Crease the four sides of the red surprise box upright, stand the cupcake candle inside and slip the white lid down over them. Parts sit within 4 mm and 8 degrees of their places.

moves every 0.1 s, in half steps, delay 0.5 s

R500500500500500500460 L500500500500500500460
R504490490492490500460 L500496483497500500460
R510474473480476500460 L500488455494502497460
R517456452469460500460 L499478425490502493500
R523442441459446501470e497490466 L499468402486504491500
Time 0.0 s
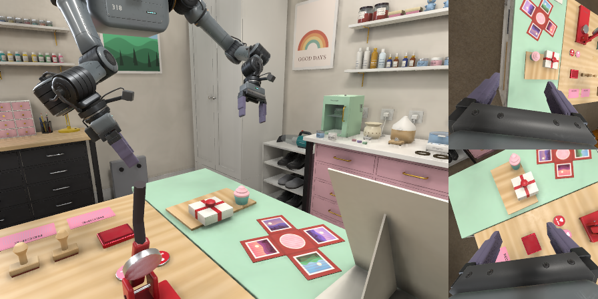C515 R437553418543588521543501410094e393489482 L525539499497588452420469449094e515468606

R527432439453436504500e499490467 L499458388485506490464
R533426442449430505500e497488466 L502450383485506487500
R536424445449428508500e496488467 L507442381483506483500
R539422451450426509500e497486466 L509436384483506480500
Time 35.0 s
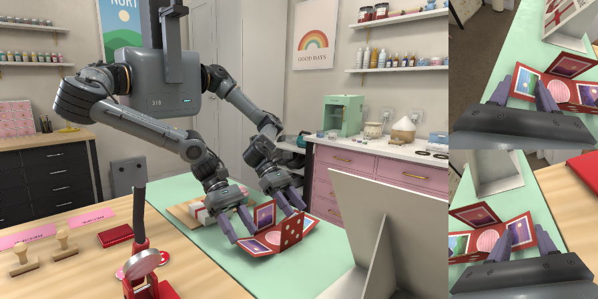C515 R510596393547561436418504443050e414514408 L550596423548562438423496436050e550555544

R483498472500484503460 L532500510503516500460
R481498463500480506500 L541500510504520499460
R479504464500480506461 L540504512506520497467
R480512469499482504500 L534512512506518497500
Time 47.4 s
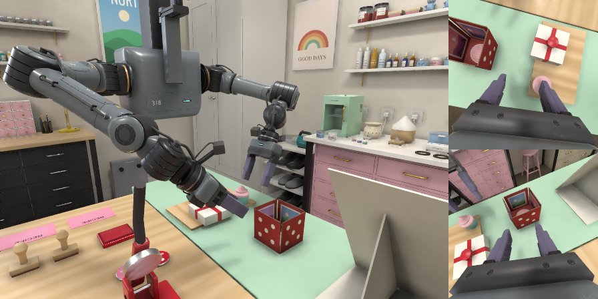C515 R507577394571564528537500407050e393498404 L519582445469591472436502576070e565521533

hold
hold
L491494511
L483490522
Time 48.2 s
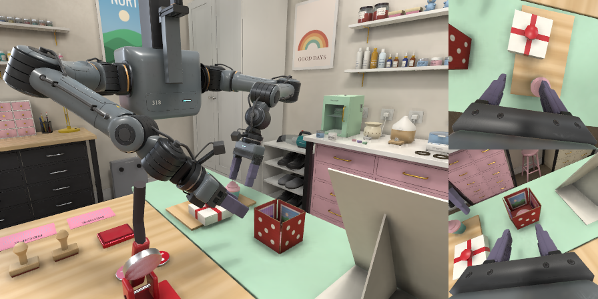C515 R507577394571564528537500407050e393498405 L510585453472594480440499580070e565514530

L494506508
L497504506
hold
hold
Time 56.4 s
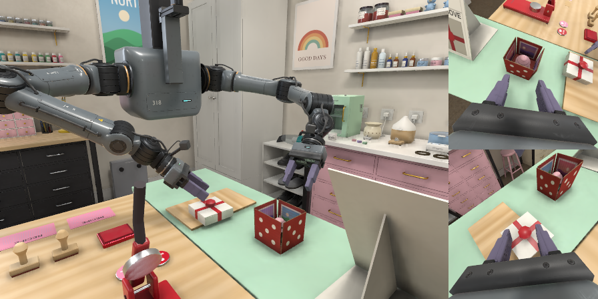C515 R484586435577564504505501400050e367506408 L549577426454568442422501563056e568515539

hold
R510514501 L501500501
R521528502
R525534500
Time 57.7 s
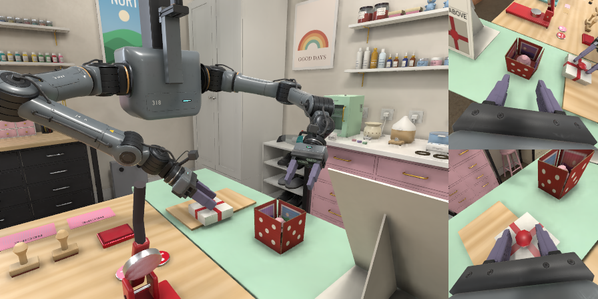C515 R489593435576564504505501400050e375511407 L550577427453565440421500561056e569517542

hold
hold
R500500500500500500495
hold
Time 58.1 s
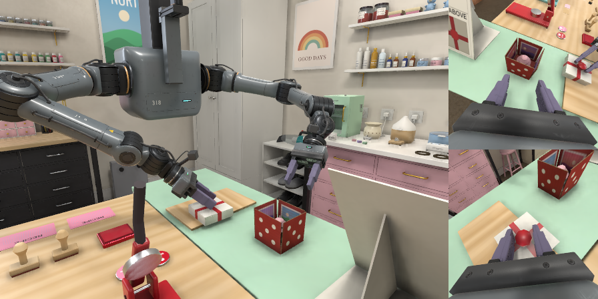C515 R489593435576564504505501400033e375511407 L550577427453565440421500561056e569517542

hold
R510480496500500503500
R523458486
R541446473500498506500
R558442465500498508500
R571438458501498510500e565446492 Le500500500
R575436454501498510500e572444496
R580440450501498510500e574454501
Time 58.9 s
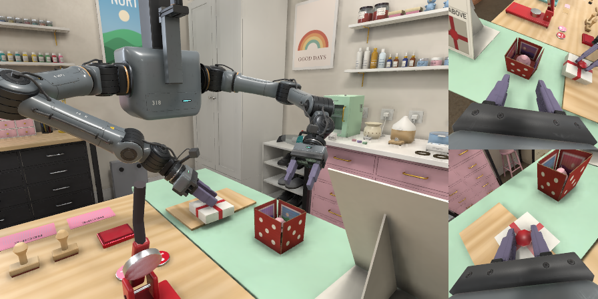C515 R491590434576565504505501400032e375509406 L550577427453565440421500561056e569517542

R584452448501498510500e581468505
R591470447500498508500e592478511
R592488446500498508500e597488516
R585496450501498507500e593498521
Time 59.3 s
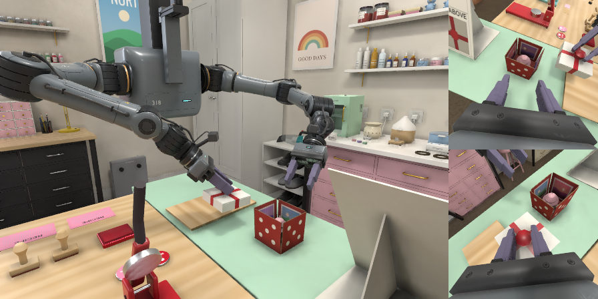C515 R504577426572569506507502400032e385500405 L550577427453565440421500561056e569517542

R574500455500500506500e582500523
R553502465499500504500
R536500476500500503500
R520500486
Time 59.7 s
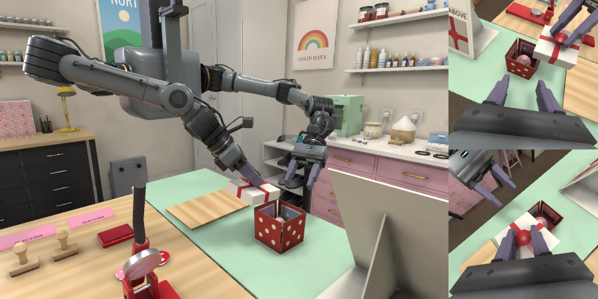C515 R523569414566574508508503400032e403492406 L550577427453565440421500561056e569517542

R510500493
hold
hold
hold
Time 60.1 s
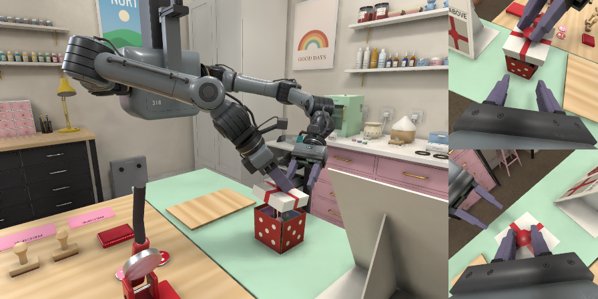C515 R538568405563577509509504401032e421492410 L550577427453565440421500561056e569517542

R501514499
R501526499501500501500
R500526500
R500518500
R494510500
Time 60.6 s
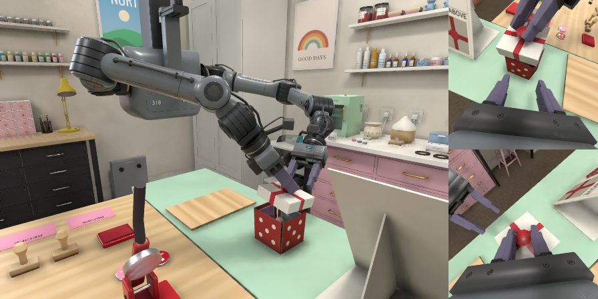C515 R540568404563577509509505400032e425492412 L550577427453565440421500561056e569517542

R489504503
R487502501
R489498503500500497500
R491492503500500492500
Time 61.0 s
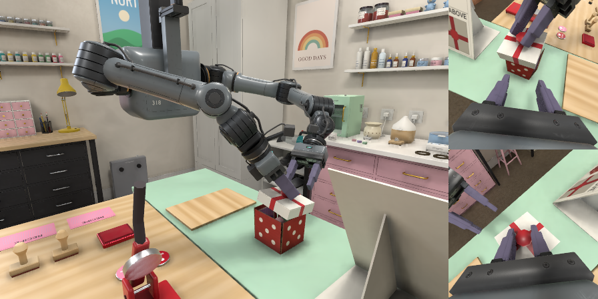C515 R540573404562578510509505401032e426495412 L550577427453565440421500561056e569517542

R494486503497500486500
R493490507492500477500
R490496513485500473500
R491498520475500483500
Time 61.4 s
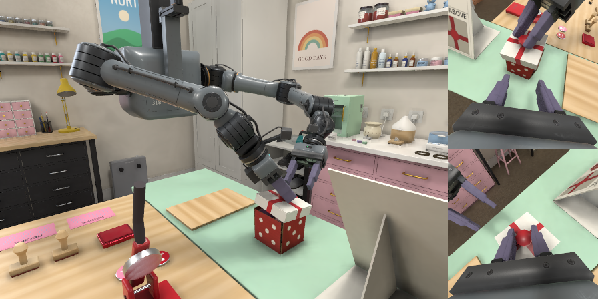C515 R538574404562578510509505401032e424495411 L550577427453565440421500561056e569517542

R498498527469502497500
R504504518480502503500
R503514503
R500512492499500501500
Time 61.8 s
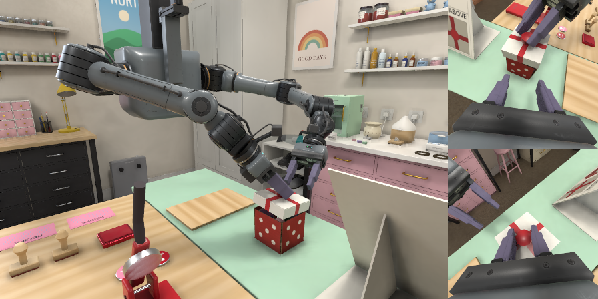C515 R537572405570571507509501400032e417497408 L550577427453565440421500561056e569517542

R500504486
R502500482
R503500483501500499500
R502504484511500497500
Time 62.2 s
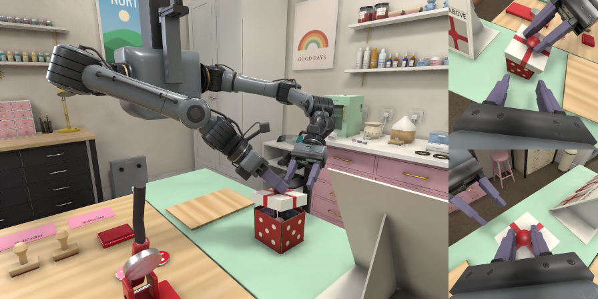C515 R536572409575566494508482402032e414497408 L550577427453565440421500561056e569517542

R500510486520498497500
R499514490524498496500
R499514493524500496500
R499514496516500499500
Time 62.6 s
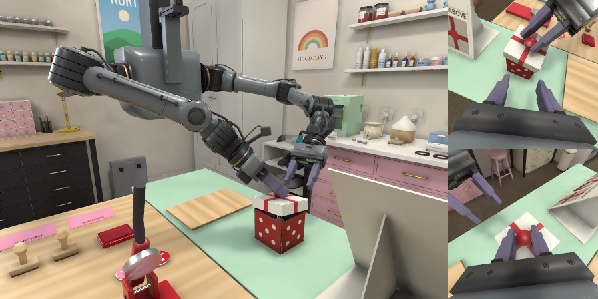C515 R536574406574567494508482402032e415498408 L550577427453565440421500561056e569517542

R500512500
R501514504
R500514506
R499512504
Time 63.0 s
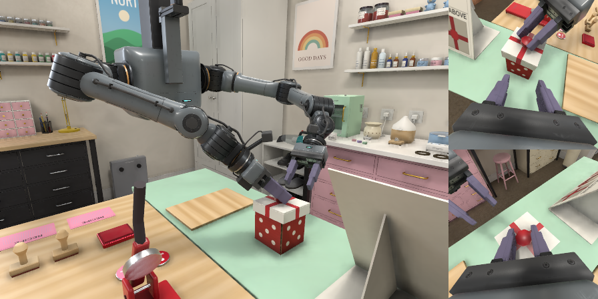C515 R536575404576565503509494401032e413501407 L550577427453565440421500561056e569517542

R499510501
hold
R500504500
hold
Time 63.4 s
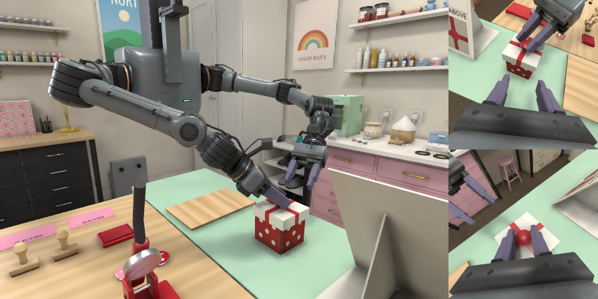C515 R536579404576564507509501400032e414504407 L550577427453565440421500561056e569517542

hold
R500502500500500500513
R500500500
hold
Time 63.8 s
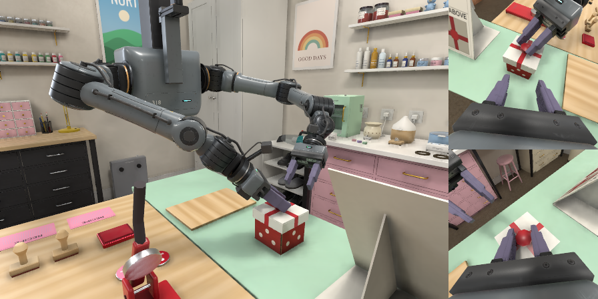C515 R536580404576564507509501400032e414505408 L550577427453565440421500561056e569517542

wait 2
R500498500 L501498501
R494486500 L504490507
R486470497 L510478513
R468452495 L515466519
R451438495 L517458523
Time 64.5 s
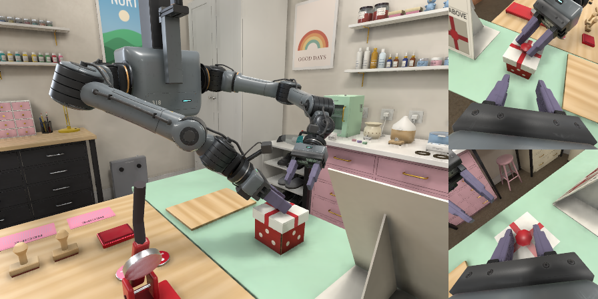C515 R536581404576564507509501400045e414505408 L550577427453565440421500561056e569517542

R441434494e438454491 L514468520
R443436494 L507482513
R456452495 L506488506
R473468498 L503492503
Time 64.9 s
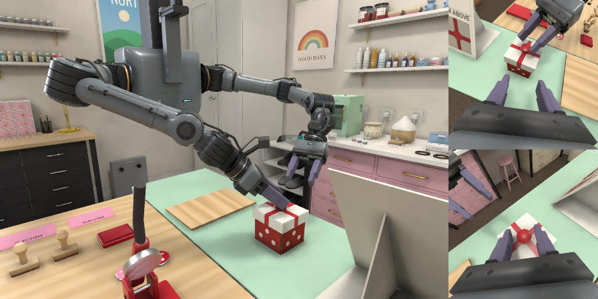C515 R534576404576564507509501400045e412504407 L552574429453565440421500561056e569516544

R489484500
R497494500
hold
hold
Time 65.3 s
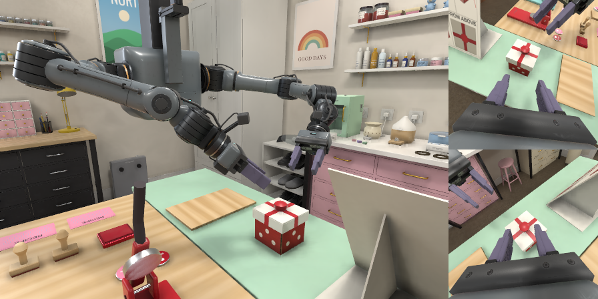C515 R521562402577564507508500400045e398494405 L554567433453565439421500561056e571512548

hold
hold
hold
hold
